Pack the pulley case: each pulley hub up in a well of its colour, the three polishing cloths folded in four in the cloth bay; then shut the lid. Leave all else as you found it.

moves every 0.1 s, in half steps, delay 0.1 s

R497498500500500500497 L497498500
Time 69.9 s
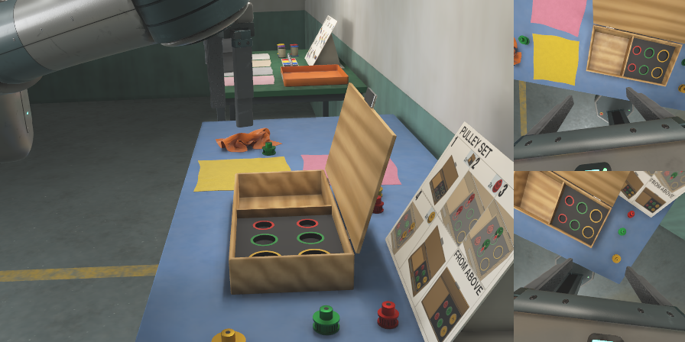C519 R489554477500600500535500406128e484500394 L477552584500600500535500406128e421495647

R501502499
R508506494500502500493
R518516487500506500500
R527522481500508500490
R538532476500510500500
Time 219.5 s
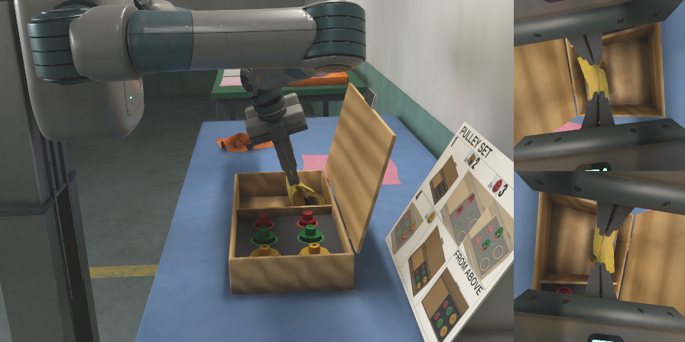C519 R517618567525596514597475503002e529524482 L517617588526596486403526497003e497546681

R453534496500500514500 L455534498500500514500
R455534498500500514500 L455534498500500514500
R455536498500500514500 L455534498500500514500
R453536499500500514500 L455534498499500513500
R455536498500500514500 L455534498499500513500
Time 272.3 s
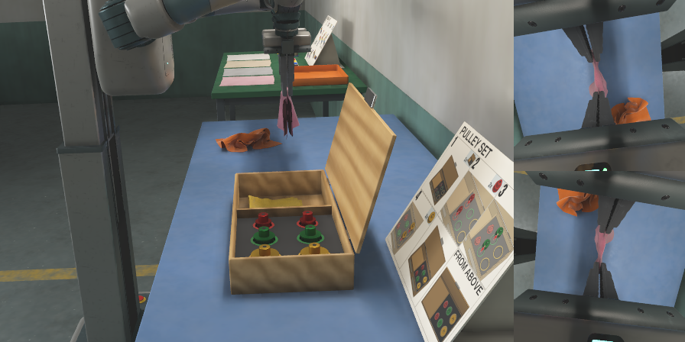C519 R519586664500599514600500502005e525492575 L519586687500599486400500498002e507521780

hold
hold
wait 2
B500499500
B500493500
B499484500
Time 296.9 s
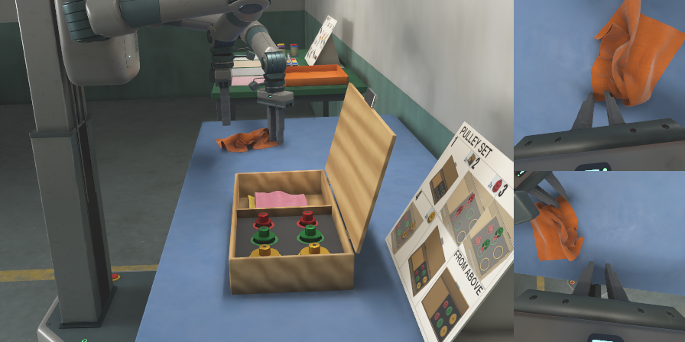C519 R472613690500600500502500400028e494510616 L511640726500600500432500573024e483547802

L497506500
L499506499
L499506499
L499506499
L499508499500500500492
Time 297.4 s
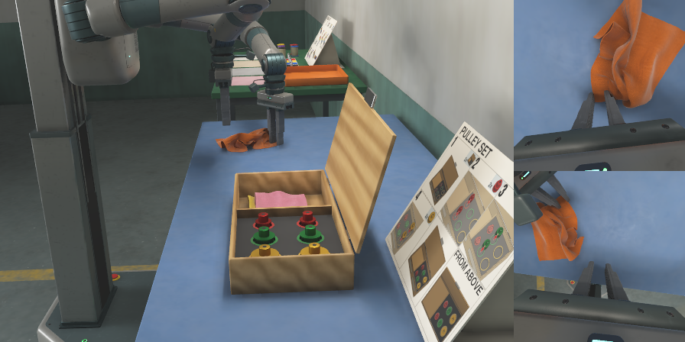C519 R472613690500600500502500400028e494510616 L511641727500600500432500573024e483548802

L499506499
hold
L497504500
L497504500500500500495
hold
L499504501500500500494
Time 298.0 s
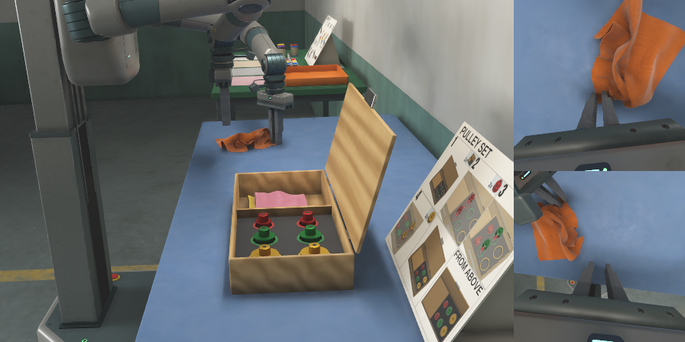C519 R472613690500600500502500400028e494510616 L511641726500600500432500573013e483548802

L499504501500500500494
L499502501500500500495
hold
L497504500
hold
hold
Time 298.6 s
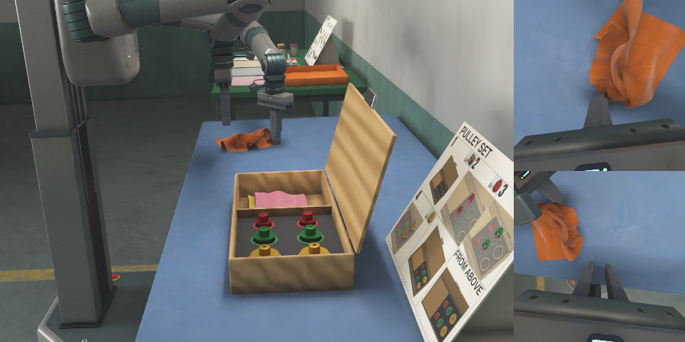C519 R472613690500600500502500400028e494510616 L511641726500600500432500573000e483548802

hold
L497496500500500500510
L497484500500500500520
L499468501
L499452501500500500516
L497446500
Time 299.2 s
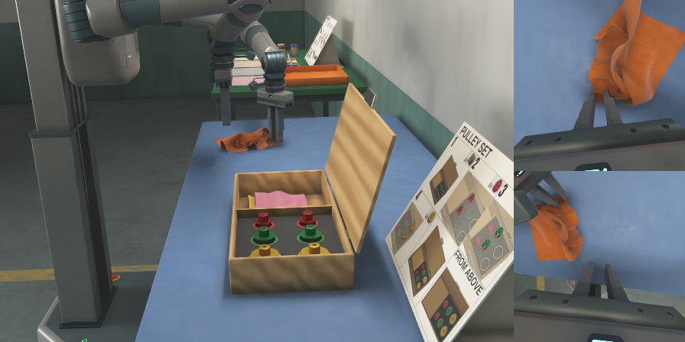C519 R472613690500600500502500400028e494510616 L511639727500600500432500573034e483547803

L499448499500500500506
L499456499
L499466499
hold
L499488499
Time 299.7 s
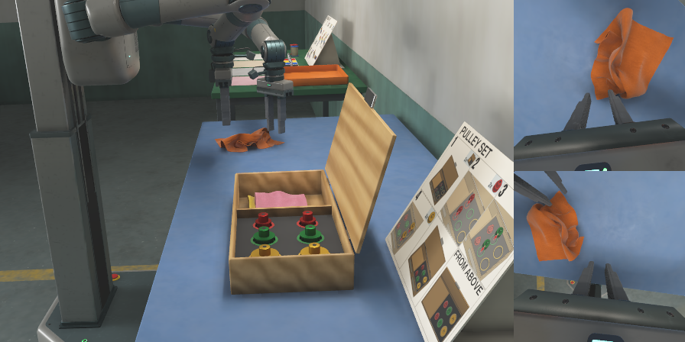C519 R472613690500600500502500400028e494510616 L511630727500600500432500573042e483543804

hold
hold
hold
L497498500500496500500
L497498500500492500500
L497498500500486500500
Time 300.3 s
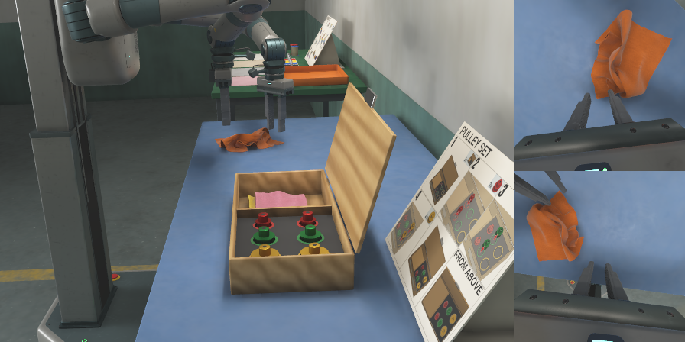C519 R472613690500600500502500400028e494510616 L511629727500600500431500572042e483542804

R497498497500500500503 L497498497500482500500
L497498497500478500500
R496498496 L496498499500472500500
L497498500500466500500
R496500496e499496501 L497498500500462500500
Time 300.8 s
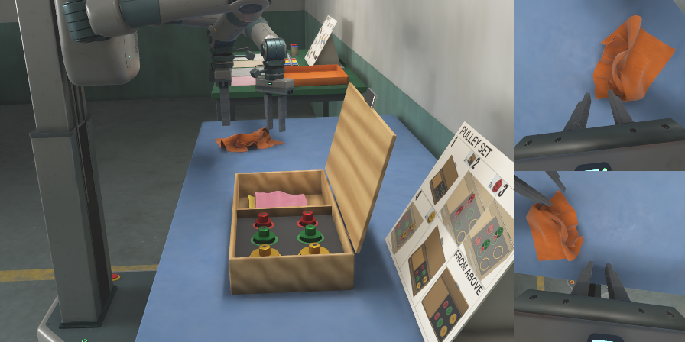C519 R472613690500600500502500400031e494510616 L511629726500600500422500562042e483543804

R496500496 L497500500500460500500
R496498496 L496500499500458500500e501502496
R496498496500500500503 L496498499500458500500
R496498496 L496498499501456499500
L496498499501456499500
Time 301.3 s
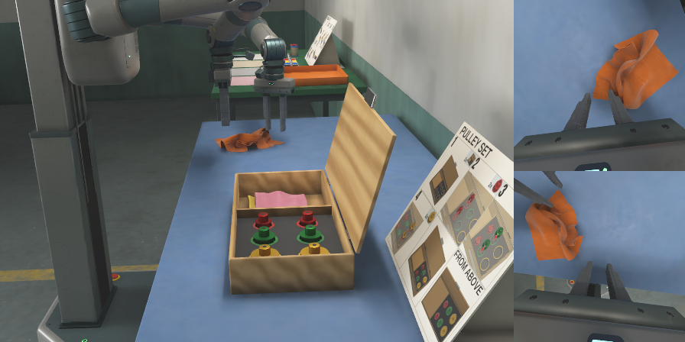C519 R472613689500600500502500400034e494508616 L511629726500600500408500538042e482543805

R496500496 L496498499500456500500
R496498496 L497498500500458500500
R496498496 L497498500500458500500
R496498496500500500503 L497498500500458500500
R496498496 L496498499500458500500
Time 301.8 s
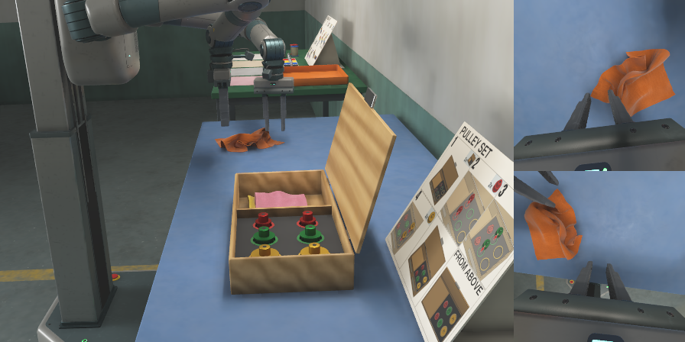C519 R471613688500600500502500400034e494509616 L511629727500600500400500510042e482545805

R496500496 L496498499500458500500
R496500496 L496498499500456500500
R496500496 L496498499500456500500
R496498496 L496498499500456500500
R496498496 L496498499500458500500
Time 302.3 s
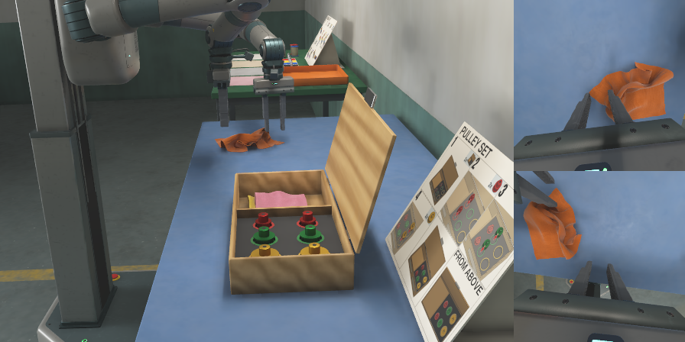C519 R471613688500600500502500400037e494509615 L510629726500600500402500480042e481547805

R496498496500500500504 L497498500500458500500
R496498496 L497498500500458500500e500502500
R496498496 L497498500500458500500
R496498496 L496498499500458500500
R496498496 L496498499500456500500
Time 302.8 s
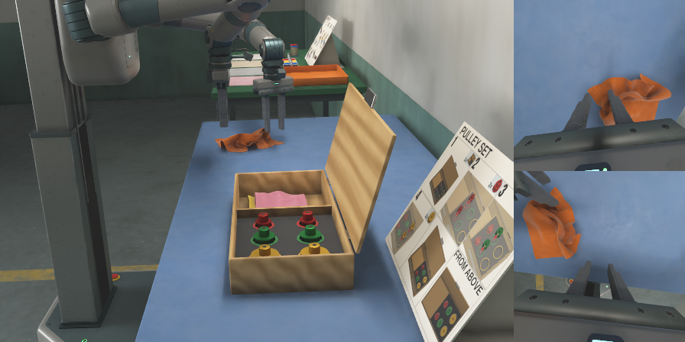C519 R471613687500600500502500400041e493509614 L510629727500600500412500453042e481548805

R496498496 L496498499500456500500
R496500496501500499503 L496500499500458500500
R496500496 L496516499500468500500
L499532499500478500500
R497498497500500500500 L499544499
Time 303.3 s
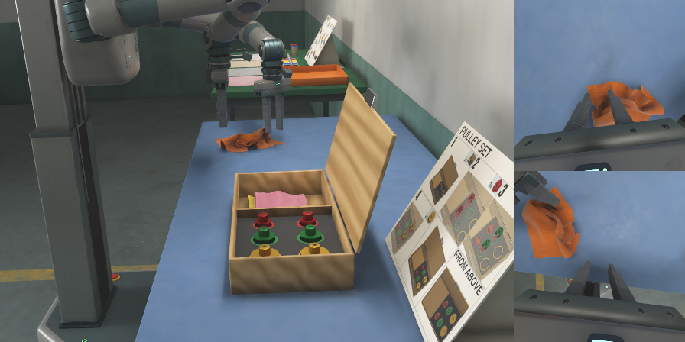C519 R470613686500600500502500400044e493509614 L509631726500600500428500431042e481550805

L499548499
R496498499 L497542500
L497532500
hold
L499508499
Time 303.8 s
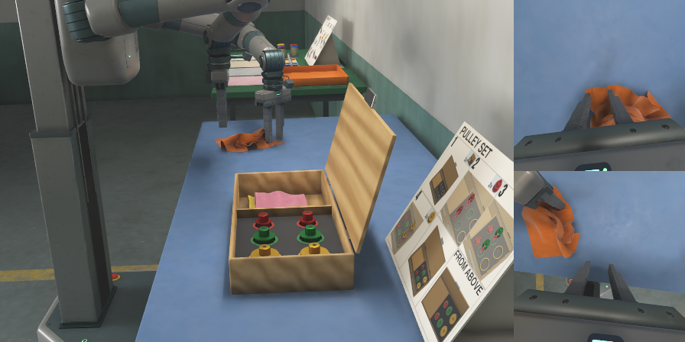C519 R470613686500600500502500400044e493509613 L509639726500600500430499428042e480555804

hold
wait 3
L497500500
L497504500
L497506500
L499506499
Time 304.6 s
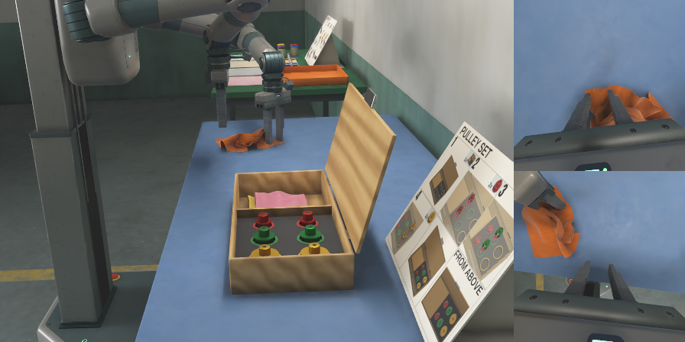C519 R470613686500600500502500400044e493509614 L509640726500600500430500429042e479556804

L499506499
L499506499
L497506500
L497506500
hold
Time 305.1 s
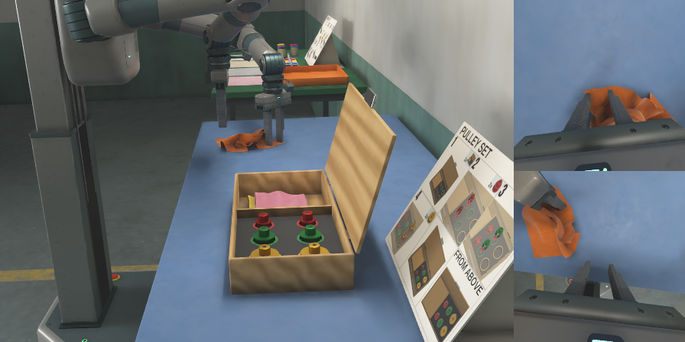C519 R470613686500600500502500400044e493509614 L509641726500600500430500429042e479556804

L497506500500500500495
hold
hold
L497504500
L497504500501500501495
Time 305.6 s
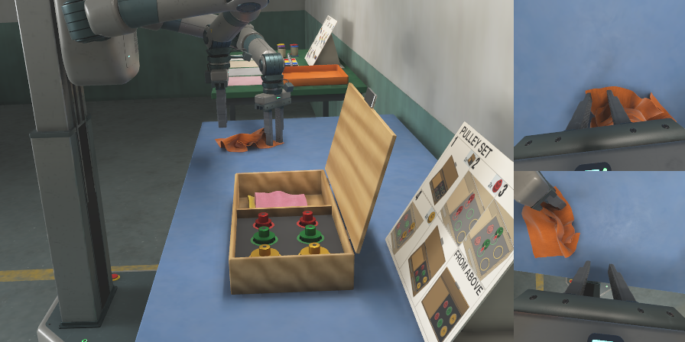C519 R470613686500600500502500400044e493509614 L510641726500600500430500429037e479556804

hold
L497504500500500500495
L497504500500500500500
L496504499500500500494
hold
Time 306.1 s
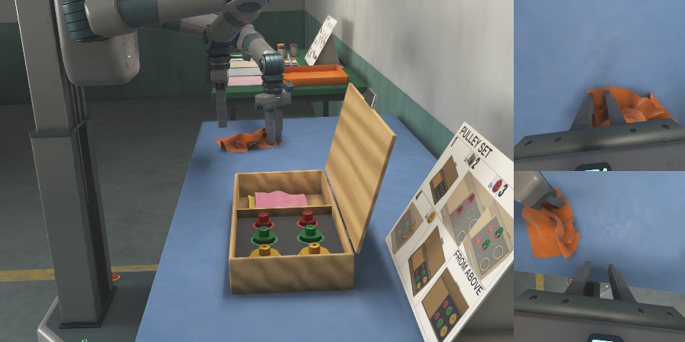C519 R470613686500600500502500400044e493509613 L510641726500600500430500429022e479556804

L496504499500500500495
hold
L497504500500500500495
hold
L497504500501500501494
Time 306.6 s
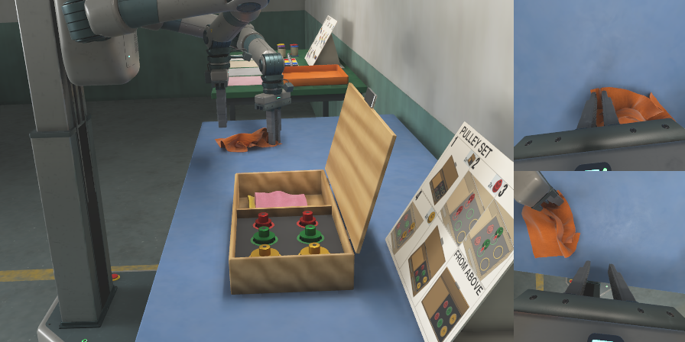C519 R470613686500600500502500400044e493509613 L510641726500600500430500429013e479556804

L497504500501500501494
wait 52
L497500500
L497494500
L497484500
L499476501500500500495
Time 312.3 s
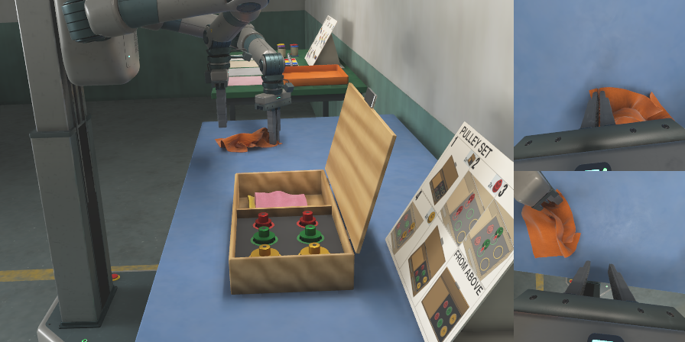C519 R470613686500600500502500400044e493509613 L510641726500600500430500429004e479556804

L504470499499504499500
L511474497500508500500
L521482493500514500500
L530490490500518500500
L535496490500522500500
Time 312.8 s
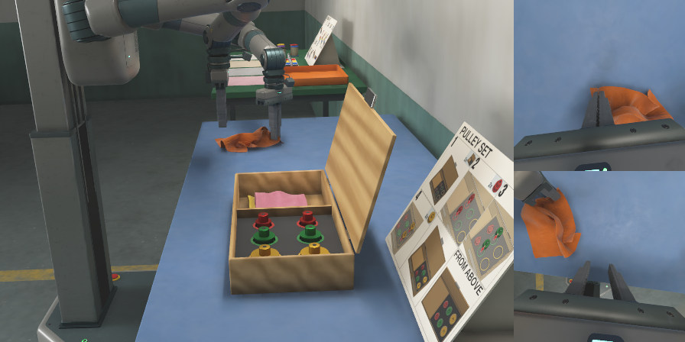C519 R470613686500600500502500400044e493509614 L511637726500600500428500431003e480554804

L538498490500522500500
L541498490500524500500
L541498490499524499500
L539498488499524499500
L539498488499524499500
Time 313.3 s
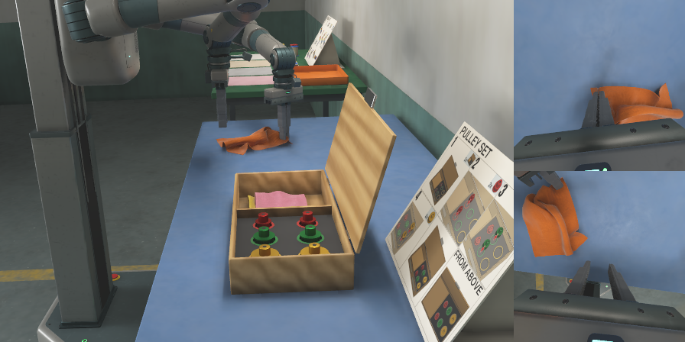C519 R470613686500600500502500400044e493509614 L520637724499600500417499444003e483553798

L539498488500524500500
L539498488501524499500
L538498490501524499500
L540498491501524499500
L538498490499524499500
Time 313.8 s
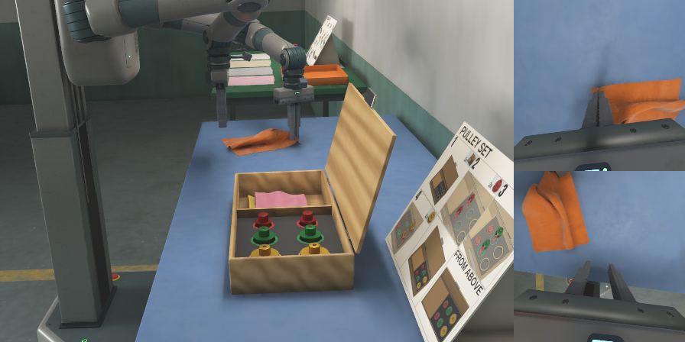C519 R470613686500600500502500400044e493509614 L527637722500600500410500457003e485552794

L541498490499524499500
L541498490499524499500e515494464
L541498490500524500500e514492463
L539498488501524499500
L538498490501524499500
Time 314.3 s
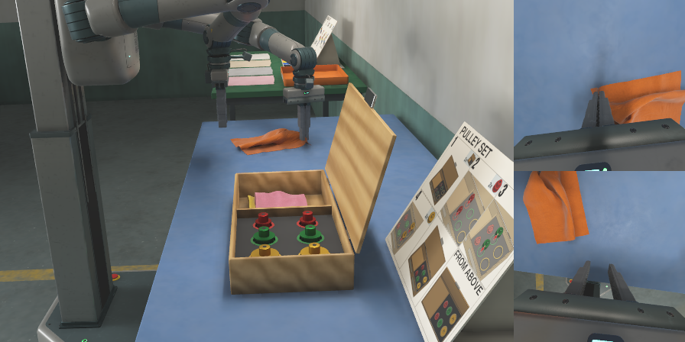C519 R470613686500600500502500400044e493509614 L535637720499600500404499472003e488551789

L538498490500524497500
L540498491499524499500
L537498491499522499500
L531498491500520500500
L524498493500516500500
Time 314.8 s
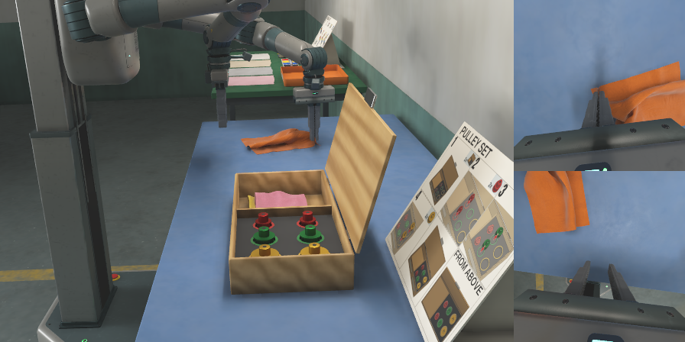C519 R470613686500600500502500400044e493509614 L543637718500600499401500488003e490550782

L520498494500514500500
L514498497
L510498498501506499500
hold
hold
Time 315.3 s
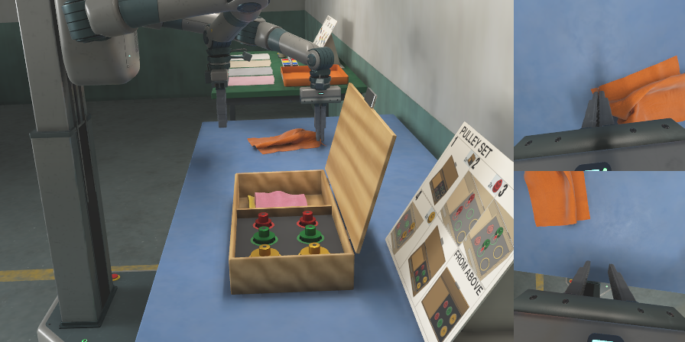C519 R470613686500600500502500400044e493509614 L548637717499600500400499497002e491550778

hold
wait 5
R501500501500502500500 L499498501
R503500503500506500500
R507500507500512500500
R510500510500518500500
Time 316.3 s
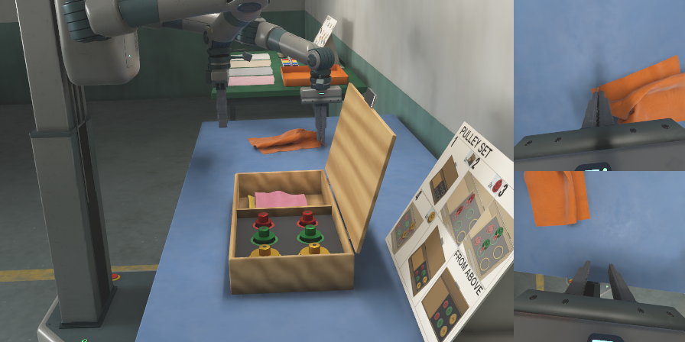C519 R470613686500600500501500400044e493509614 L548637717500600500400500497002e491550778

R516502513500524500500
R519502515500528500500
R523504517500534500500
R526504520500538500500
R527504521500542500500
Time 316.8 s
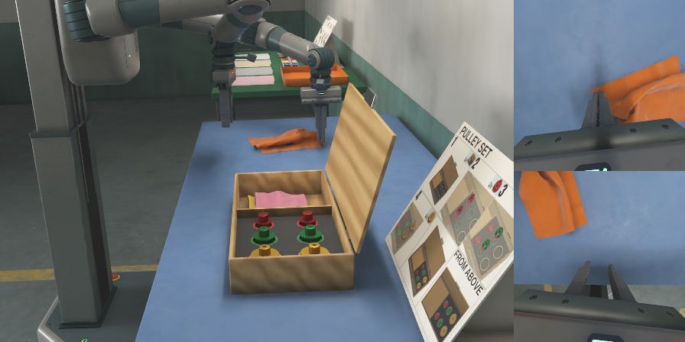C519 R474613689500600500483500402044e494511615 L548637717500600500400500497002e491550778

R527504521500542500500
R529506522499544499500
R529506522500544497500e504508513
R529504522501544499500e503506514
R529504522501542499500
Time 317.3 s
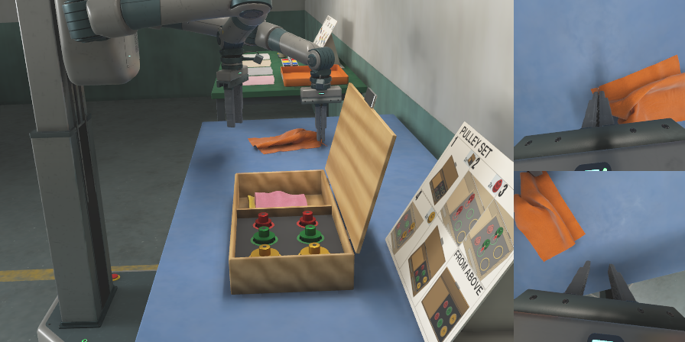C519 R479615693500600500457500410044e495513618 L548637717500600500400500497002e491550778

R530504521500542500500
R529504522500542500500
R529504522500544500500 L497498500
R529504522500544500500
R529506522500544500500
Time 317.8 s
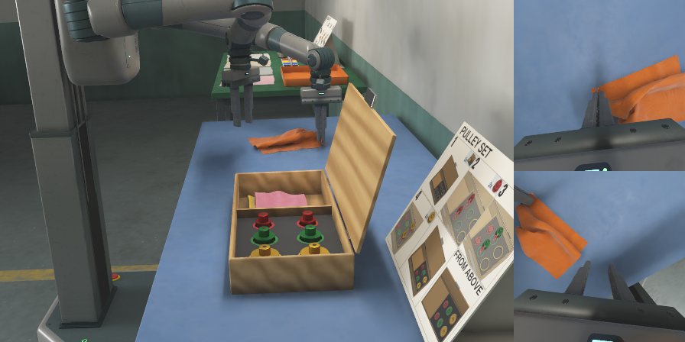C519 R485616698500600500433500426044e495514621 L548637717500600500400500497002e491550778

R529506522501542499500
R530506524501542499500
R531506522501542499500
R538514521500542500500
R545524517500538500500
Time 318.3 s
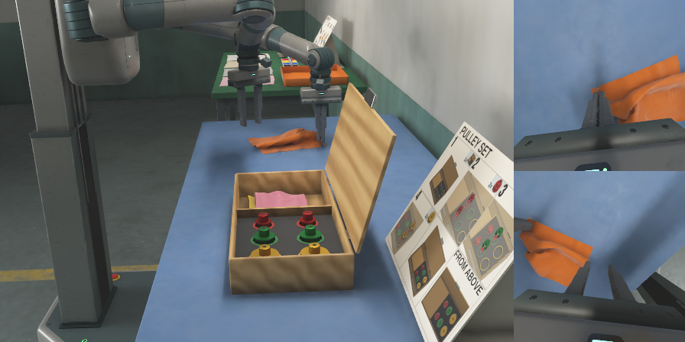C519 R492617702500600500414500448044e496517624 L548637717500600500400500497002e491550778

R552534512500532500500
R557540508500524497500e503530520
R552540507500518497500
R545536505501512499500
R534528502501510499500
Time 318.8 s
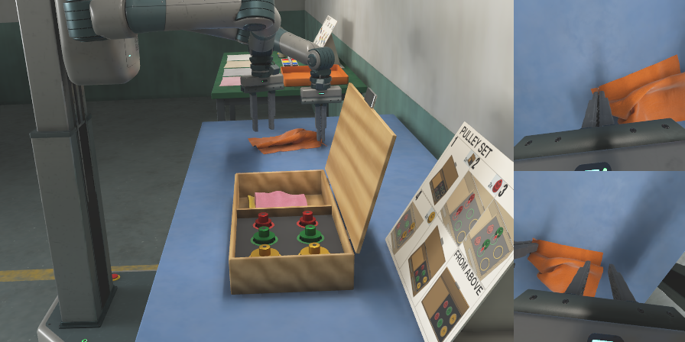C519 R502624705500600500405500468044e496522627 L548637717500600500400500497002e491550778

R525520500
hold
hold
hold
R500498500
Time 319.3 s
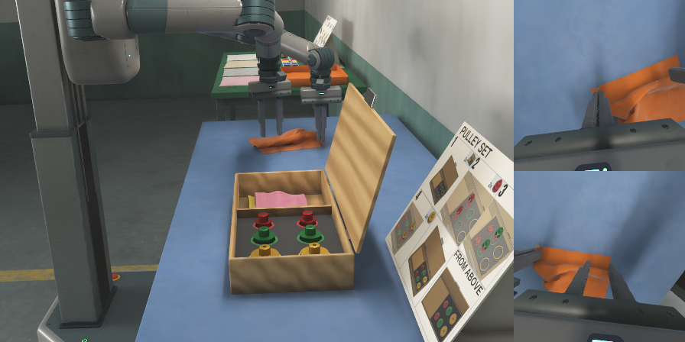C519 R507628705500600501404500472044e497525628 L548637717500600500400500497002e491550778

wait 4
R497498500
hold
hold
R497520500
R497544500
R499564499
R500568497
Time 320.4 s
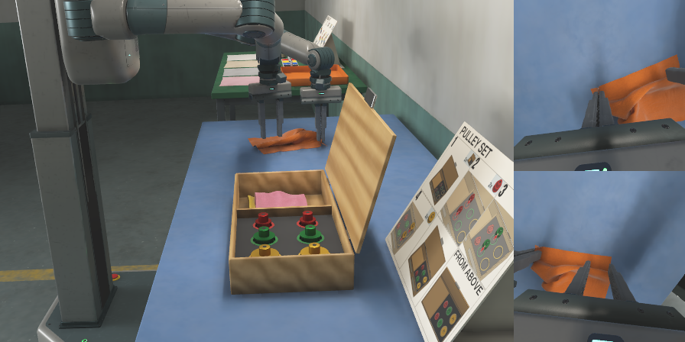C519 R507630705500600501404500472044e497527629 L548637717500600500400500497002e491550778

R499550499
hold
hold
hold
hold
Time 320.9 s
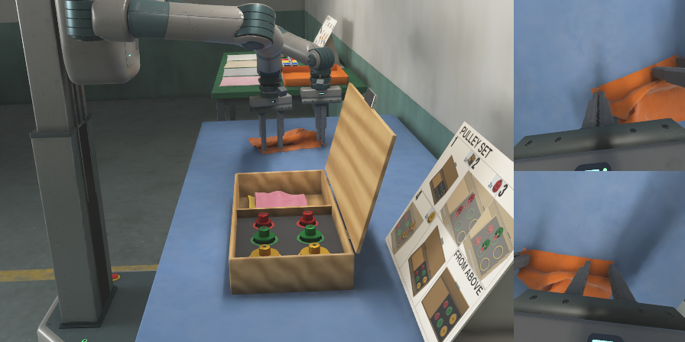C519 R507639705500600500404500472044e496533630 L548637717500600500400500497002e491550778

R499500499
R499502499
R499504499
hold
R497504500
R497506500
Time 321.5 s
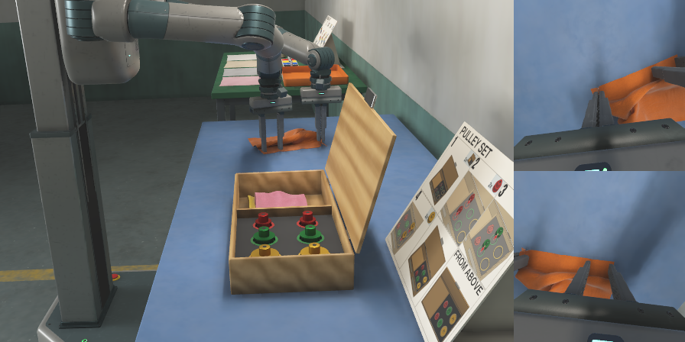C519 R507640705500600501404500472044e496534630 L548637717500600500400500497002e491550778

R497506500
R499506499
R499506499
R499506499
R499506499500500500493
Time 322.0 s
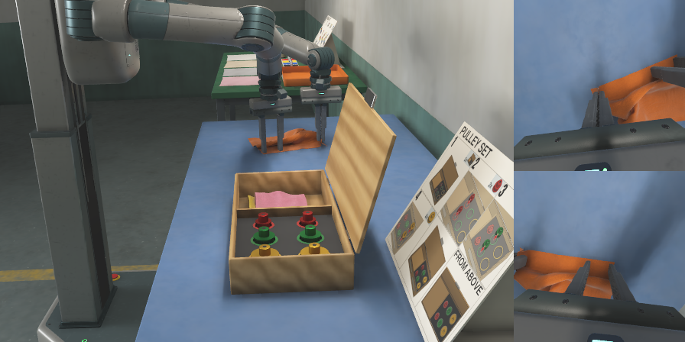C519 R507641705500600501404500472044e496535630 L548637717500600500400500497002e491550778

hold
R499504499
hold
R499502499500500500496
hold
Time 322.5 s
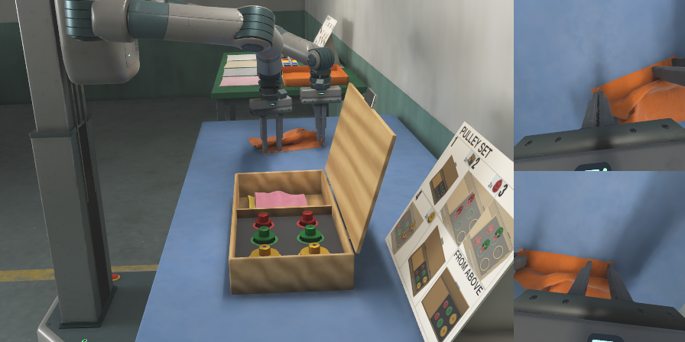C519 R507641705500600501404500472033e496535630 L548637717500600500400500497002e491550778

R499502499500502500494
hold
R497504497500500500495
hold
R497502497500500500494
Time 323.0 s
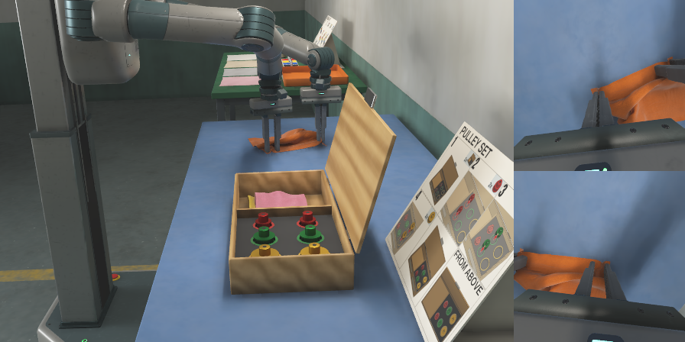C519 R507641705500600501404500472023e496535630 L548637717500600500400500497003e491550778

hold
R497504497500500500494
hold
R496504499500500500494
R496504499500500500494
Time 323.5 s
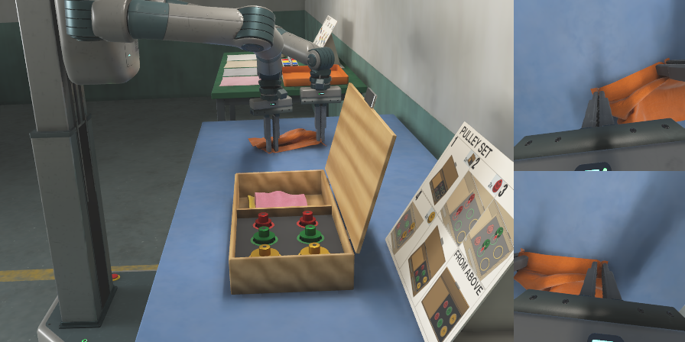C519 R508641705500600501404501472004e496535630 L547637717499600500400499497003e491550778

R494504497499500501500
L501496501
hold
hold
hold
R494506497
hold
R494504497
hold
hold
hold
hold
hold
hold
hold
R494506497
hold
R494504497
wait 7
R494506497
hold
R494504497
hold
hold
hold
hold
hold
hold
R494506497
hold
R494504497
hold
hold
hold
hold
hold
hold
R494506497
hold
R494504497
hold
hold
hold
hold
hold
R494506497
hold
hold
R494500497
R494494497 L501494501500496497500
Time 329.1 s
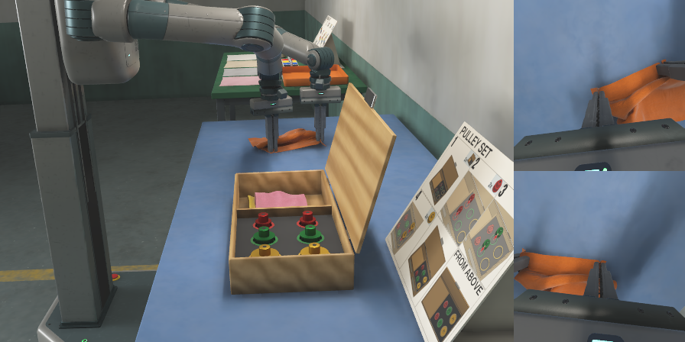C519 R508641705500600501404501473004e496535630 L547637717499600500400499497003e491550778

R496484499 L501492501500494497500
R496472499 L501490501500490497500
R494460500 L500488500500486500500
R493454501499500501495 L500488500500482500500
R490446502499502501500 L499484499500478500500
